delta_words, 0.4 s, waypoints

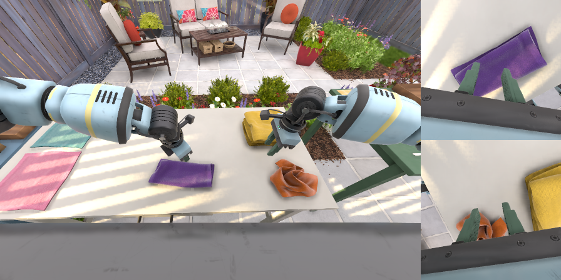R 224 440 314, -17 99 1, 4 -1 100, 40. L -107 465 300, 6 98 18, 66 9 -74, 40. Base. Head 0 52. Camera 1361, 0 78 62, 100 0 0

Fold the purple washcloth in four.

R left 146 down 16 near 3 tipleft 5 L left 63 down 6 away 9 tipnear 1 cw 26 tipright 6 E501500
